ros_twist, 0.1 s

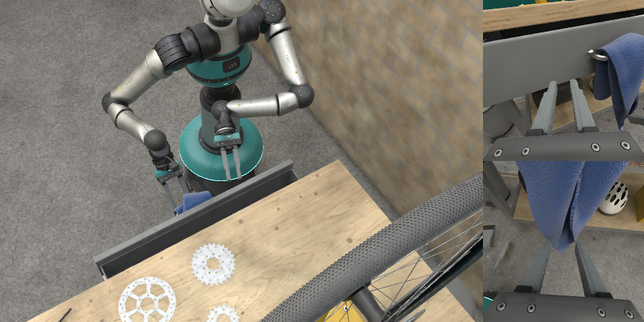R 354 -346 680, 64 0 -77, 1 -100 0, 40. L 408 -182 788, 91 -33 -26, -34 -94 0, 22. Camera 1130 -625 2140, -47 30 -83, 51 86 2

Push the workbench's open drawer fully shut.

right_twist: {linear: {x: -0.082, y: -0.005, z: 0.040}, angular: {x: 0.00, y: 0.00, z: 0.00}}
right_gripper: {position: 0.040}
left_twist: {linear: {x: 0.000, y: 0.000, z: 0.000}, angular: {x: 0.00, y: 0.00, z: 0.00}}
left_gripper: {position: 0.022}
